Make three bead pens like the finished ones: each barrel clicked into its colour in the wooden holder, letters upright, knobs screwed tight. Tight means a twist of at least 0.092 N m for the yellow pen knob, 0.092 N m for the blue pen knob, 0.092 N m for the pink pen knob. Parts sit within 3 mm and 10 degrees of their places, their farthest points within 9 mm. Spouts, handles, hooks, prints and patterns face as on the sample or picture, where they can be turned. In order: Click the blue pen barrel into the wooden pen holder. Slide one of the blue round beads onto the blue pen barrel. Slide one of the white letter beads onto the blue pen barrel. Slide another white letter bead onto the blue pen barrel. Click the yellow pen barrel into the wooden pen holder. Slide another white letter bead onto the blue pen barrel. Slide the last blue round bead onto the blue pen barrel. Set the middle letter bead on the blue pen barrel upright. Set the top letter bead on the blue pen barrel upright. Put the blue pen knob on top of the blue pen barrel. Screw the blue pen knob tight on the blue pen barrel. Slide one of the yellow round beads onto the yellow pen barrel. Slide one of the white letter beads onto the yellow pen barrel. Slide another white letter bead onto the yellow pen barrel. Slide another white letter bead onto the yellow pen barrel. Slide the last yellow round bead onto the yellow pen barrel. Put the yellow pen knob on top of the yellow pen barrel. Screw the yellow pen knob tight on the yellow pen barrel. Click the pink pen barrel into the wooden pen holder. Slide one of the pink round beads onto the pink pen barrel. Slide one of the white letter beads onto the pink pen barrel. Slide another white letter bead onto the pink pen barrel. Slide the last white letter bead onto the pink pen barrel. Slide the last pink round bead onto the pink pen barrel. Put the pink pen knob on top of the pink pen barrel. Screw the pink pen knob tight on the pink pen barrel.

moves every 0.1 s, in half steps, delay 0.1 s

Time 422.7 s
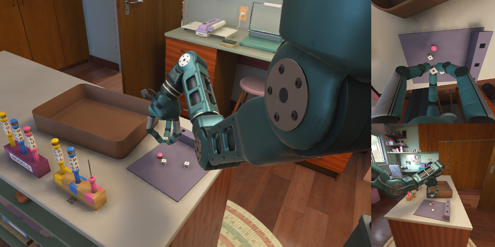C534 R491623415500600501595499531014t500485652i512507652m487508652e523587361

R431456432498518501500
R431458430498514501500
R430464428498510501500
R428466429i496498498m505497498
R428470429500504500500t500502499i497498499m504497498
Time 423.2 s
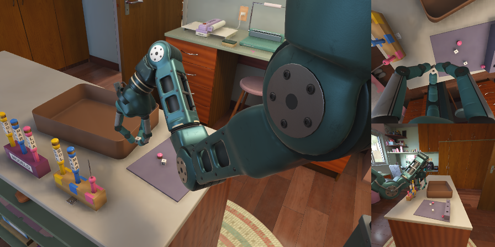C534 R472612397500600500598500518013t500485652i512507652m487508652e514592352

R428470429500506500500
R426472428498508501500
R429474431498510501500t500503499
R441480442500510500500
R456488456501508502500
